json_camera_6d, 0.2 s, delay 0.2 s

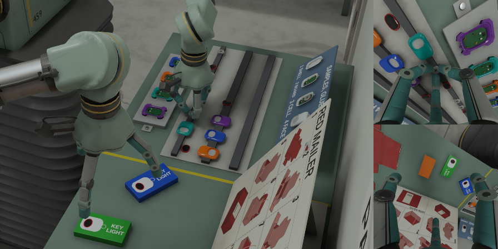R -132 86 994, -2 75 67, 36 -62 70, 142, tips 0 -82 147, 71 41 147, -71 41 147. L 14 -36 1446, -2 75 66, -96 -21 21, 13, tips 0 15 146, 13 -7 146, -13 -7 146. Camera 946, 2 -75 -66
{"right": {"position": [-0.132, 0.086, 0.994], "rotation": [-0.933, -0.254, 0.256, 0.360, -0.615, 0.701], "gripper": 0.142, "thumb": [0.000, -0.082, 0.147], "index": [0.071, 0.041, 0.147], "middle": [-0.071, 0.041, 0.147]}, "left": {"position": [0.014, -0.036, 1.446], "rotation": [-0.293, 0.631, -0.718, -0.956, -0.206, 0.209], "gripper": 0.013, "thumb": [0.000, 0.015, 0.146], "index": [0.013, -0.007, 0.146], "middle": [-0.013, -0.007, 0.146]}}

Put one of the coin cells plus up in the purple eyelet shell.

{"right": {"position": [-0.132, 0.086, 0.994], "rotation": [-0.933, -0.254, 0.256, 0.360, -0.614, 0.702], "gripper": 0.142, "thumb": [0.000, -0.082, 0.147], "index": [0.071, 0.041, 0.147], "middle": [-0.071, 0.041, 0.147]}, "left": {"position": [0.014, -0.036, 1.446], "rotation": [-0.293, 0.631, -0.718, -0.956, -0.206, 0.209], "gripper": 0.004, "thumb": [0.000, 0.009, 0.145], "index": [0.007, -0.004, 0.144], "middle": [-0.007, -0.004, 0.144]}}
